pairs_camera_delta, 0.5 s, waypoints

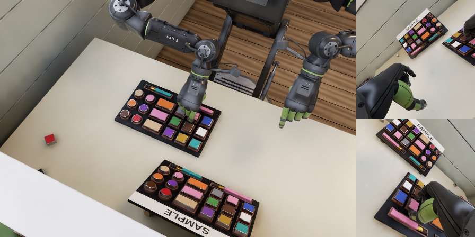R 53 -12 1104, -1 54 84, -42 76 -49, 14, tips 16 27 124, 15 67 125, 7 45 63, -10 43 56, -22 42 51. L 321 -14 995, 0 52 85, 45 -76 46, 48, tips 15 -4 125, 15 -89 125, 6 -44 74, -10 -40 66, -22 -39 59. Base. Camera 965, 0 -52 -85

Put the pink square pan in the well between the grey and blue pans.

R: position x=+0 y=+1 z=+0 rotation rx=+1.5 ry=-0.6 rz=+0.7 grip=+4 thumb thumb_x=+0 thumb_y=-2 thumb_z=+0 index index_x=-1 index_y=+3 index_z=+0 middle middle_x=+0 middle_y=+0 middle_z=+0 ring ring_x=+0 ring_y=+0 ring_z=+0 little little_x=+0 little_y=+0 little_z=+0 | L: position x=-1 y=-1 z=+0 rotation rx=-0.1 ry=+0.1 rz=+0.0 grip=-1 thumb thumb_x=+0 thumb_y=+0 thumb_z=+0 index index_x=+0 index_y=+0 index_z=+0 middle middle_x=+0 middle_y=+0 middle_z=-1 ring ring_x=+0 ring_y=+0 ring_z=+0 little little_x=+0 little_y=+0 little_z=+0 | base forward=+0 left=+0 turn_left=+0.0
